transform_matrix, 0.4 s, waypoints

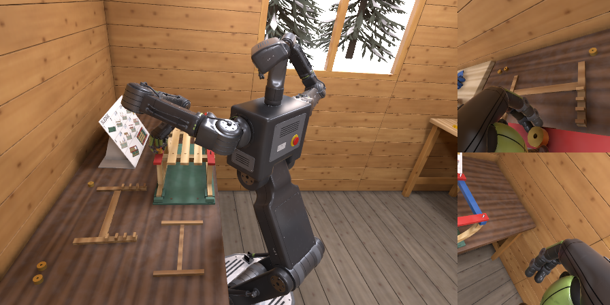R 360 -404 478, 0 0 -100, 98 -18 0, 34, tips 15 22 125, 24 71 126, 6 72 126, -10 40 66, -22 39 60. L 436 215 221, 1 0 -100, -6 -100 0, 23, tips 16 -29 125, 24 -66 126, 6 -68 126, -10 -40 66, -22 -39 59. Base. Camera -521 816 831, 59 -65 -48, -71 -70 7
right matrix: 0.177 0.984 -0.001 0.360 0.984 -0.177 0.000 -0.404 0.000 -0.001 -1.000 0.478; gripper: 0.034; thumb: 0.015 0.022 0.125; index: 0.024 0.071 0.126; middle: 0.006 0.072 0.126; ring: -0.010 0.040 0.066; little: -0.022 0.039 0.060
left matrix: 0.998 -0.062 0.015 0.436 -0.062 -0.998 -0.002 0.215 0.015 0.001 -1.000 0.221; gripper: 0.023; thumb: 0.016 -0.029 0.125; index: 0.024 -0.066 0.126; middle: 0.006 -0.068 0.126; ring: -0.010 -0.040 0.066; little: -0.022 -0.039 0.059
base: 0.000 0.000 0.000

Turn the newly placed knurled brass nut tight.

right matrix: 0.177 0.984 0.000 0.360 0.984 -0.177 0.000 -0.403 0.000 0.000 -1.000 0.479; gripper: 0.035; index: 0.024 0.072 0.126; middle: 0.006 0.071 0.126; little: -0.021 0.039 0.059
left matrix: 0.999 -0.055 0.001 0.435 -0.055 -0.998 -0.004 0.215 0.001 0.004 -1.000 0.222; gripper: 0.004; thumb: 0.016 -0.040 0.121; index: 0.023 -0.060 0.124; middle: 0.006 -0.061 0.124; ring: -0.010 -0.040 0.063; little: -0.021 -0.040 0.057
